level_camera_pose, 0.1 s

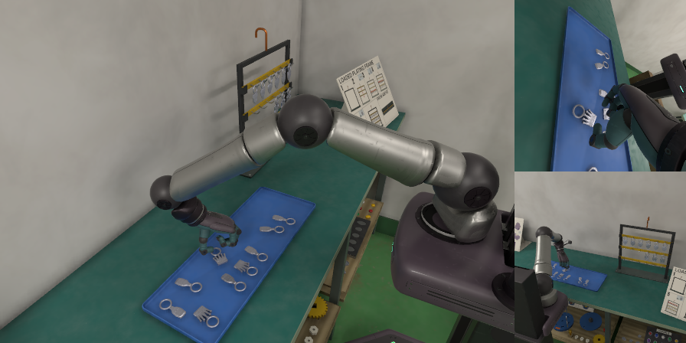R -103 677 683, 5 98 -17, 88 4 47, 23, tips 16 21 106, 16 73 108, 6 43 74, -10 40 66, -21 39 60. Base. Camera 1496, -1 54 84, 100 1 0
R474669421505598483588504547023t500500500i500500500m500500500r500500500l500500500 B500500500

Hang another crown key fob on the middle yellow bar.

R473672419508599485588500547023
